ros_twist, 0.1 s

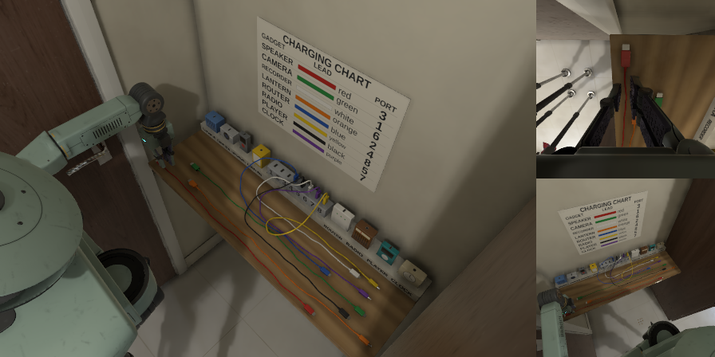R 540 374 56, 0 0 -100, 100 3 0, 14. Base. Camera 232 -410 960, 43 44 -79, 73 -69 1

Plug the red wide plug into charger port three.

twist: {linear: {x: -0.001, y: 0.001, z: -0.072}, angular: {x: 0.01, y: 0.00, z: -0.09}}
gripper: {position: 0.014}
cmd_vel: {linear: {x: 0.000, y: 0.000}, angular: {z: 0.00}}
